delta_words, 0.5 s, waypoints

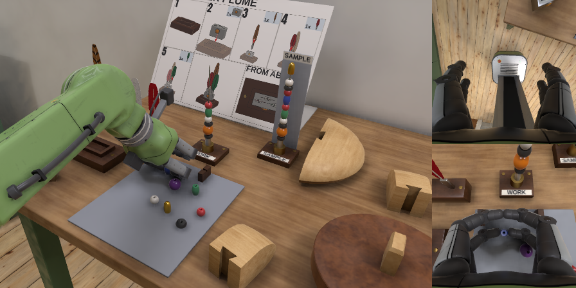R -68 387 549, 31 78 55, 87 0 -49, 0, tips 18 -8 131, 18 6 131, -18 14 130, -18 -15 131. L -435 278 406, 0 100 0, 96 0 -29, 126, tips 18 74 147, 18 -74 147, -18 -74 147, -18 74 147. Base. Camera 405, 2 53 85, 100 -3 0

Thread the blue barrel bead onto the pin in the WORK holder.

R right 8 up 77 away 7 tipaway 0 open 1t500503498i500494496m500495498r500507497 L right 0 tipaway 0 B500500500
